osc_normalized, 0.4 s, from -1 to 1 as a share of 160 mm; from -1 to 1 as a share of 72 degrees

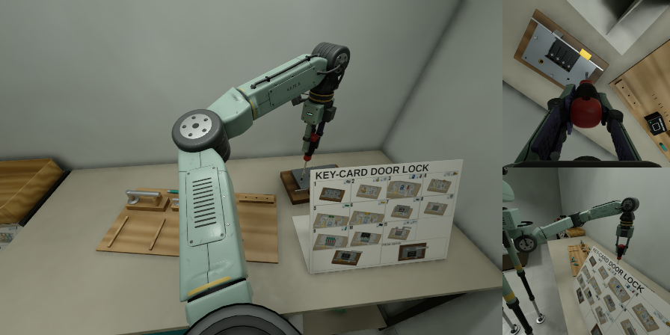R 743 -251 990, 0 0 -100, -65 76 0, 30. Base. Camera 240 -9 1355, 74 -8 -66, -10 -99 0

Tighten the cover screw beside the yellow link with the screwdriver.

[0.059, -0.054, 0.135, -0.001, 0.000, 0.356, 0.65, 0.000, 0.000, 0.000]
